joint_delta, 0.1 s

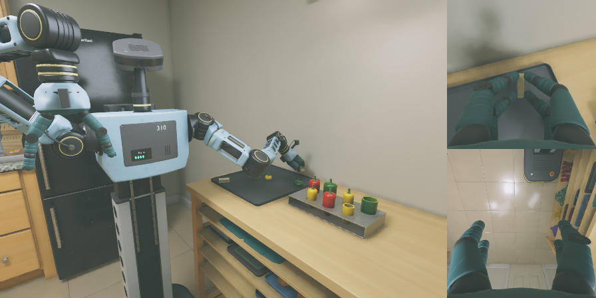R joints -11 134 39 106 -43 95 128, 381 -250 1219, 0 0 -100, 0 100 0, 112, tips 19 -66 131, 19 66 131, -19 66 131, -19 -66 131. L joints 54 23 98 99 157 76 -140, 188 778 937, 27 63 -73, 94 -33 6, 6, tips 18 11 131, 19 -11 131, -19 -14 132, -19 11 132. Torso joints 709. Base. Camera 906 -276 1330, -78 58 -23, 60 80 -1

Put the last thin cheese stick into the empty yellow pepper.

R501499500501500500500500 L593454447535402533656500t500500500i500500500m500507498r500494498 B500500500
